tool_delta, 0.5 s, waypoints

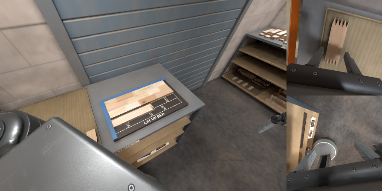R 509 414 162, 0 100 0, 88 0 -48, 110. L -818 586 320, -11 97 21, 89 0 46, 58. Base. Head 29 49. Camera 645, 0 75 66, 100 0 0

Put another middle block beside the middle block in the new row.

R500500500 L480500531500500500500
